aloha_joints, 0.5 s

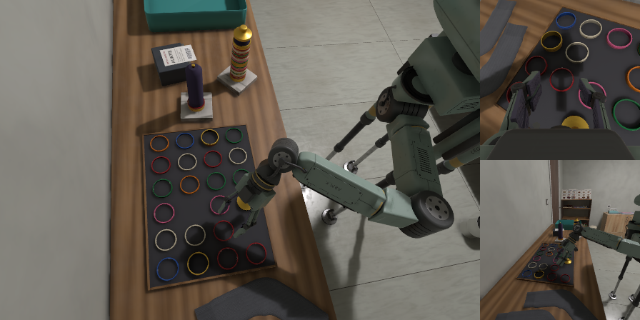R joints -73 97 83 110 120 82 115, 798 229 72, 53 38 -76, 46 -88 -11, 68. Torso joints 560. Base. Camera 881 383 841, -17 -39 -91, -98 20 9
[-1.275, 1.696, 1.446, 1.925, 2.089, 1.439, 2.015, 0.57, 0.560, 0.000, 0.000, 0.000]

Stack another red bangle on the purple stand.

[-1.253, 1.680, 1.476, 1.876, 2.113, 1.407, 2.031, 0.57, 0.560, 0.000, 0.000, 0.000]
